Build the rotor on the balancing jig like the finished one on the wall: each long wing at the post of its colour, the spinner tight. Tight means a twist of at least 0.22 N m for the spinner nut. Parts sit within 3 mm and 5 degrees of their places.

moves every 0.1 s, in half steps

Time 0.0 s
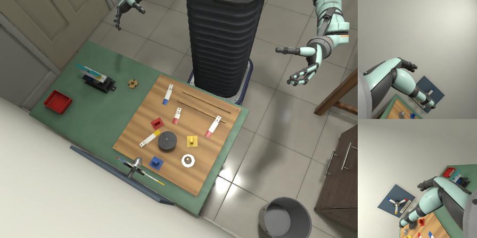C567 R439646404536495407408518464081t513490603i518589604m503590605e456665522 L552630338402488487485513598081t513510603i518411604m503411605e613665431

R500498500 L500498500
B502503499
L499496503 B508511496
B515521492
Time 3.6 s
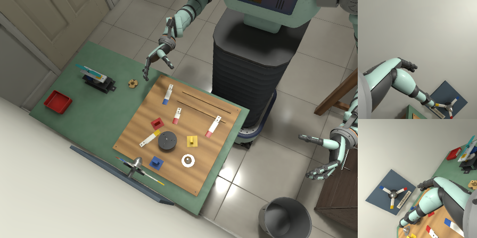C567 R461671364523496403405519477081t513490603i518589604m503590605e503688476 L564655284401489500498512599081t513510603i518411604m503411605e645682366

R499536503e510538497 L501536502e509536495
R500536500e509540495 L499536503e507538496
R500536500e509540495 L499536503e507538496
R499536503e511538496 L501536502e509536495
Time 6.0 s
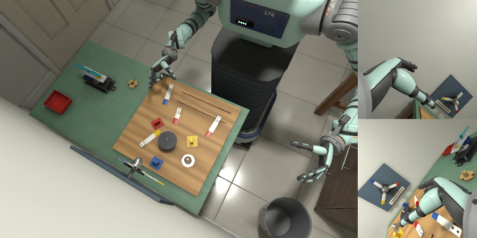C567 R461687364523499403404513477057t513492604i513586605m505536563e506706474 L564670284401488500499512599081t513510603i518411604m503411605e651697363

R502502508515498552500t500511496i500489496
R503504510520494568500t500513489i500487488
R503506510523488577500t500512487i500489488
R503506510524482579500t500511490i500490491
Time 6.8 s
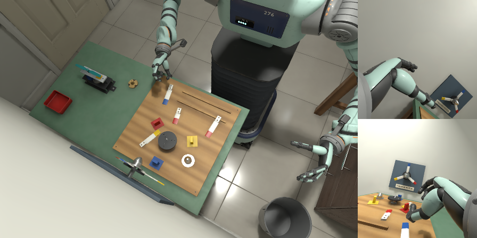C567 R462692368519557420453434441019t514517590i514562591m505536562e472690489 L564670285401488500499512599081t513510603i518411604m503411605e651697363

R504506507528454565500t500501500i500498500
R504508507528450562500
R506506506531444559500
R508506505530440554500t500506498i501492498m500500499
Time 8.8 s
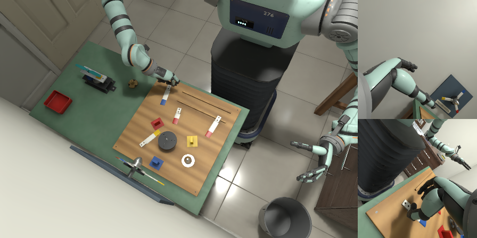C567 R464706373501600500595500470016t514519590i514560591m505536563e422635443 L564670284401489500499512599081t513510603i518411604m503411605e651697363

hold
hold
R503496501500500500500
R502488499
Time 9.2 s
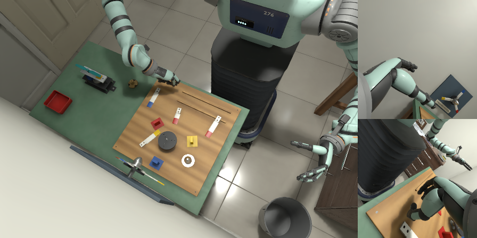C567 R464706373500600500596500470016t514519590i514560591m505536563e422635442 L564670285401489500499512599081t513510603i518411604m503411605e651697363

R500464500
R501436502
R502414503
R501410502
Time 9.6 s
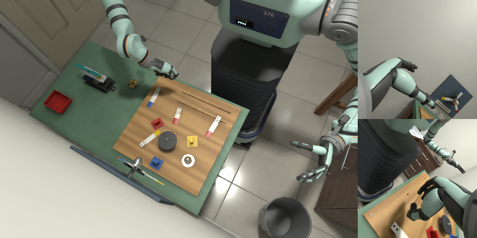C567 R464691373500600500595500470016t514519590i514560591m505536563e423629445 L564670285401488500499512599081t513510603i518411604m503411605e651697363

R501428502
R501452502
R501478502
hold
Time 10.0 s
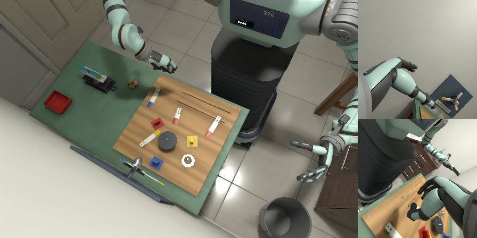C567 R464683373500600500596500470016t514519590i514560591m505536563e424625446 L564670284401488500499512599081t513510603i518411604m503411605e651697363

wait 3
R503496501
hold
R501496502
hold
hold
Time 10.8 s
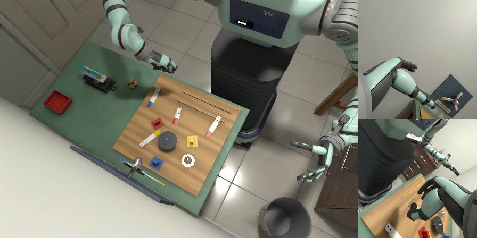C567 R464682373500600500596500470016t514519590i514560591m505536563e424625446 L564670285401488500499512599081t513510603i518411604m503411605e651697363

R493502481490506503500
R484508458482512509500
R475514440472516512500
R469518425466520513500
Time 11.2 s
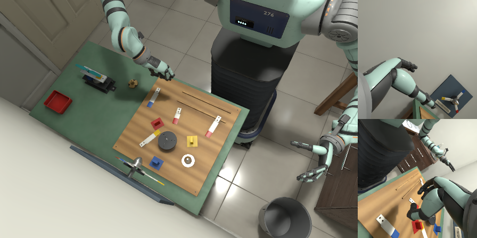C567 R461685364495599488593500463016t514519590i514560591m505536563e423627445 L564670285401488500498512599081t513510603i518411604m503411605e651697363

R468520419463522513500
R468520419464524510500
R465520416466524506500
R465522411473522502500e494536455
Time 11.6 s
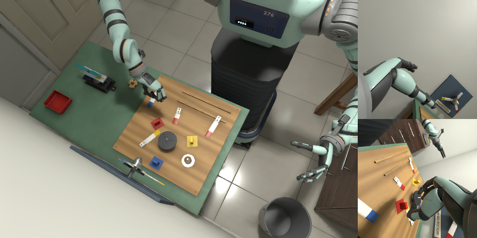C567 R453690345484593466585495448016t514519590i514560591m505536563e421634439 L564670285401489500498512599081t513510603i518411604m503411605e651697363

R463524408486522497500
R463524408501524490500
R463522412520522483500
R466520420533520478500
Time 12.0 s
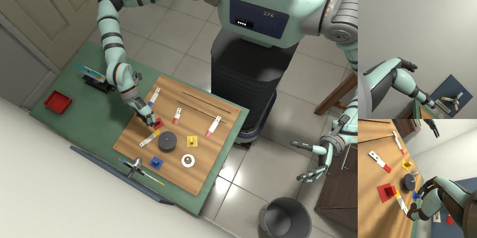C567 R444696325486595471575491434016t514519590i514560591m505536563e422642422 L564670284401489500498512599081t513510603i518411604m503411605e651697363

R471522429539518476500
R478524441539514479500
R488530461525510487500
R495532480513506494500
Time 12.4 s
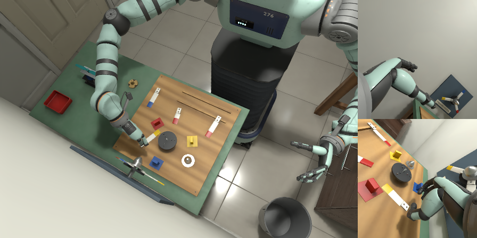C567 R440702312500600497567498425016t514519590i514560591m505536563e428647401 L564671284401489500498512599081t513510603i518411604m503411605e652697363

R497520495
R498504501501502502500
hold
hold
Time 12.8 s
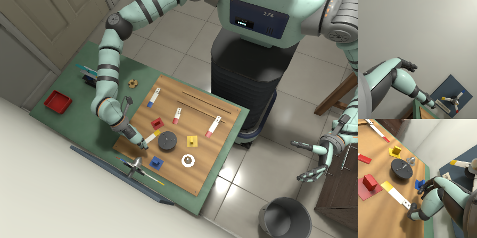C567 R439705311500600500565500424016t514519590i514560591m505536563e430648399 L564670285401488500498512599081t513510603i518411604m503411605e651697363

R500512500500502500500
R500528500500504500500
R500536500
R500538500499502503500
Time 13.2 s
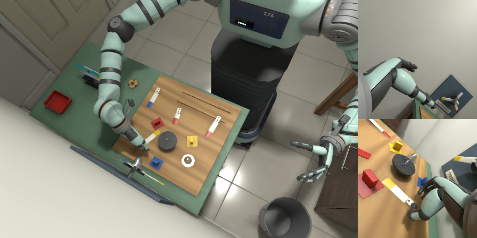C567 R439711311501600500564500423016t514519590i514560591m505536563e430651398 L564670284401488500498512599081t513510603i518411604m503411605e651697363

R501532502
R499520503
R499508503
Ri500500501
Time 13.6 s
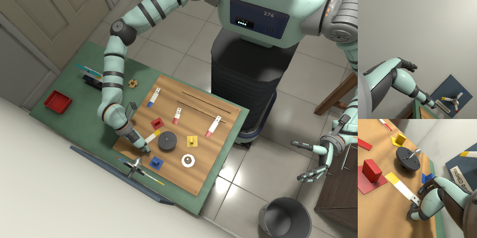C567 R439716311499600500564500423016t514519590i514560591m505536563e431654397 L564670285401488500498512599081t513510603i518411604m503411605e651697363

hold
hold
Rt500505500i500496501
hold
Ri500496501
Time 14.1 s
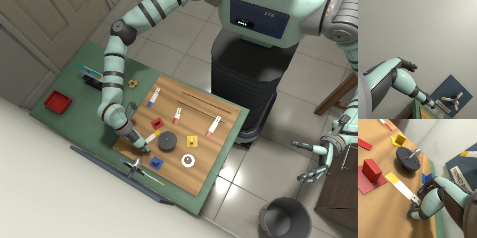C567 R439716311499600500564500423012t514522590i514557590m505536563e431654397 L564670285401488500498512599081t513510603i518411604m503411605e651697363

Rt501502500i501496501
Ri500496501
Rt500501500i500496501
Rt500502500i500496501
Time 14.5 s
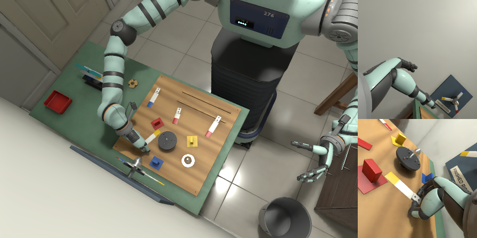C567 R439716311499600500564500423008t514524590i515553590m505536563e431654397 L564670285401488500498512599081t513510603i518411604m503411605e651697363

Rt500503500i500496501
Rt500499501i500501501
Rt500501499i500499499m500500499
Rt501504498i501497498m500500497
Rt501505498i501495498
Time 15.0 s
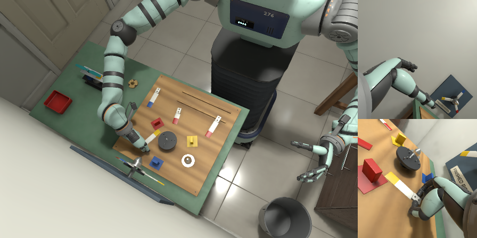C567 R439716311499600500564500423006t514526589i515551590m505536561e431654397 L564670284401488500498512599081t513510603i518411604m503411605e651697363

Rm500500497
Rt501505499i501494499m500500497
hold
Rm500500497
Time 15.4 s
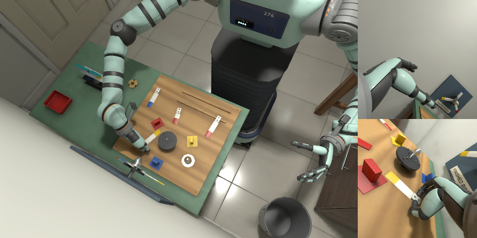C567 R439716311499600500563500423005t515526590i516551590m505536557e431654397 L564670285401488500499512599081t513510603i518411604m503411605e651697363

Rt500506498
R502502503t500505498m500500497e503490493
Rt500504499i500496499e502470487
Ri500497499e503458482
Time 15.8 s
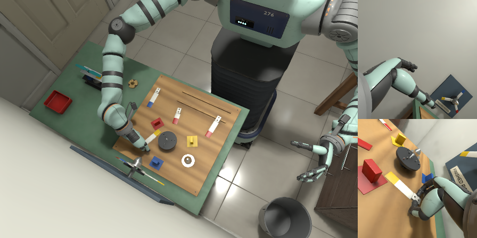C567 R439716311499600500563500423005t515526590i515550591m505536554e431650396 L564670285401488500499512599081t513510603i518411604m503411605e651697363

Rt500503499m500501499e505458478
Re507458477
Ri500498500m500501500e511460475
Rm500500501e513464476
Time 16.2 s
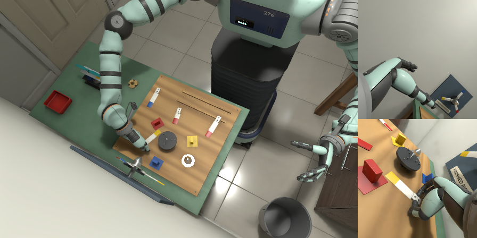C567 R439716311500600500564500423006t514526590i515551590m505537554e432640392 L564670285401488500498512599081t513510603i518411604m503411605e651697363

Rt500502500e517466474
Rm500500502e520468471
Re522472470
R499480503m500500501
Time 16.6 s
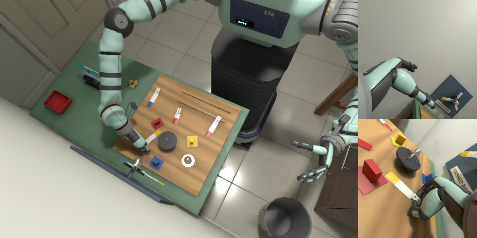C567 R439715311499600500564500423006t514526590i515551591m505537556e436632387 L564670285401488500498512599081t513510603i518411604m503411605e651697363

R499454503500502500500
R514428503500510500500
R532416506500518500500t500503499
R552432506502532499500m500500501
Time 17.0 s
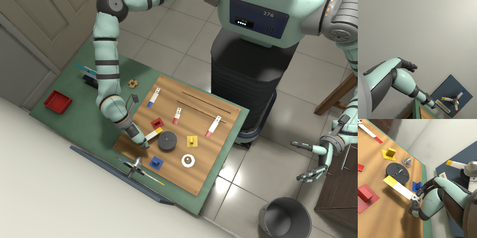C567 R443701311499600500555500416006t514526590i515551591m505537556e436619390 L564670285401488500499512599081t513510603i518411604m503411605e651697363

R570460504502544499500
R579480504501548497500
R580492505501550497500
R564498506500542500500
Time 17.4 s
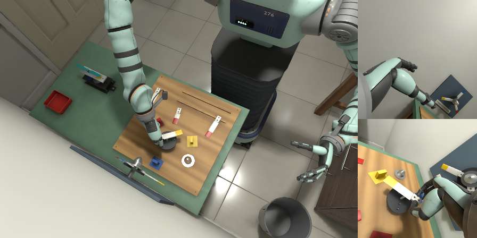C567 R460697312501600500521500402006t514526590i515551591m505537557e447602386 L564670284401488500498512599081t513510603i518411604m503411605e651697363

R544500504498532501500e551472469
R535504504500526500500e533490478
R532510506503522501500e524498481
R524522504500516500500e512512481
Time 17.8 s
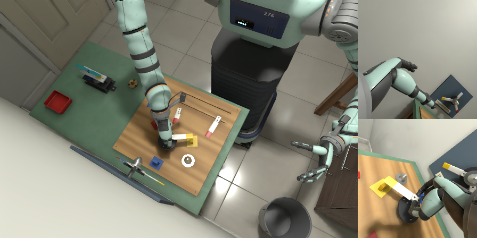C567 R468700312500600500502500400006t514526590i515551591m505537557e456598380 L564670284401488500499512599081t513510603i518411604m503411605e651697363

R515526505500508500500e500524484
R507516503500504500500e498518489
Re500508496
hold
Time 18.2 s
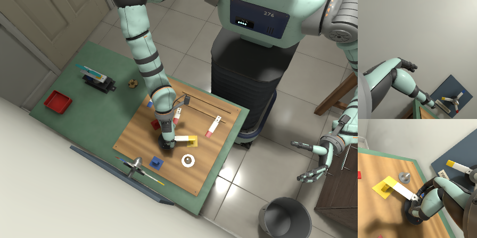C567 R469703313500600500499500400006t514526590i515551591m505537557e456600378 L564670284401488500498512599081t513510603i518411604m503411605e651697363

hold
hold
hold
hold
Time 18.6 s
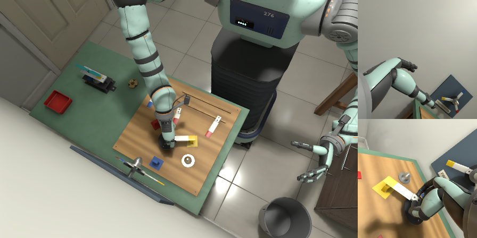C567 R469703313500600500499500400006t514526590i515551591m505537557e456600379 L564670284401488500498512599081t513510603i518411604m503411605e651697363

R498498504
hold
hold
R499502503500502488500
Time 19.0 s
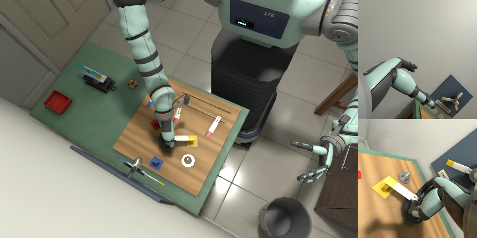C567 R469703313501600500499500400006t514526590i515551591m505537557e455601379 L564670284401488500498512599081t513510603i518411604m503411605e651697363

R498506501500502477500
R495506503501502474500
R495506503501502478500
R498508504500502488500
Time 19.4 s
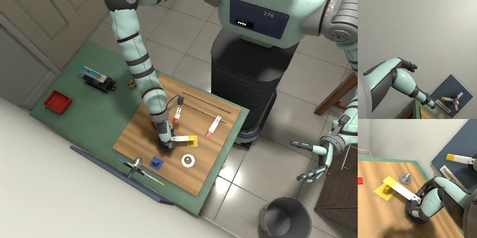C567 R469705313518598501497501400006t514526590i515551591m505537557e448606382 L564670284401489500499512599081t513510603i518411604m503411605e651697363

R499510503
R501510502
R501508502
R501506502
